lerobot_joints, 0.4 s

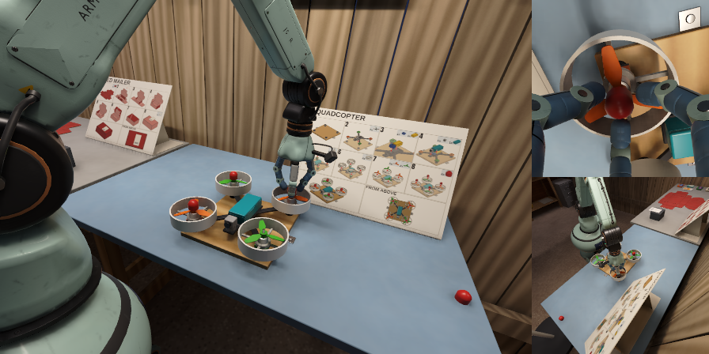R joints 26 23 106 6 42 -165, 411 -209 94, 0 -1 -100, -71 70 -1, 30, tips 0 -23 147, 19 12 147, -20 12 146. Torso joints 218. Base. Camera -148 -355 406, 83 33 -45, 40 -91 7
{"j1.pos": 25.9, "j2.pos": 23.5, "j3.pos": 105.6, "j4.pos": 6.2, "j5.pos": 41.8, "j6.pos": -165.5, "grip.pos": 21, "thumb_x.pos": 0.0, "thumb_y.pos": -22.7, "thumb_z.pos": 147.0, "index_x.pos": 19.4, "index_y.pos": 11.7, "index_z.pos": 146.7, "middle_x.pos": -19.8, "middle_y.pos": 11.7, "middle_z.pos": 146.3, "t1.pos": 218.4, "forward.pos": 0.0, "left.pos": 0.0, "turn_left.pos": 0.0}

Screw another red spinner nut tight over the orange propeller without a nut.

{"j1.pos": 26.0, "j2.pos": 23.5, "j3.pos": 105.6, "j4.pos": 6.4, "j5.pos": 41.9, "j6.pos": -169.1, "grip.pos": 21, "thumb_x.pos": 0.0, "thumb_y.pos": -22.7, "thumb_z.pos": 147.0, "index_x.pos": 19.5, "index_y.pos": 11.8, "index_z.pos": 146.7, "middle_x.pos": -19.9, "middle_y.pos": 11.8, "middle_z.pos": 146.2, "t1.pos": 218.4, "forward.pos": 0.0, "left.pos": 0.0, "turn_left.pos": 0.0}
